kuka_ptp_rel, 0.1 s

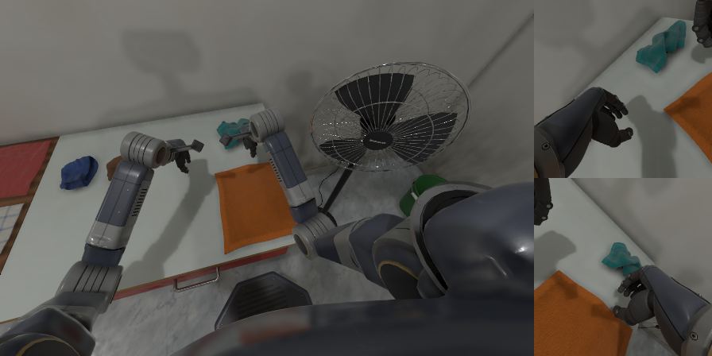R joints -13 29 1 92 -4 -84 5, 560 -103 897, 0 0 -100, 99 10 0, 26, tips 15 26 125, 21 67 126, 4 67 125, -13 68 122, -28 70 109. L joints 29 41 -56 93 18 -81 27, 559 120 899, 0 0 -100, -99 10 0, 26, tips 15 -26 125, 21 -67 126, 4 -67 125, -13 -68 121, -28 -70 109. Torso joints 584. Base. Head -17 57. Camera 99 -23 1431, 52 -16 -84, -29 -96 0

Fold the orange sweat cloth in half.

R: PTP_REL {A1 0.01, A2 0.09, A3 0.01, A4 -0.22, A5 0.01, A6 0.08, A7 -0.01}
R: GRIP(26.2)
L: PTP_REL {A1 -0.06, A2 0.07, A3 0.03, A4 -0.21, A5 0.07, A6 0.10, A7 -0.03}
L: GRIP(26.3)
SET_base({forward -11.5, left -10.5, turn_left -0.85})
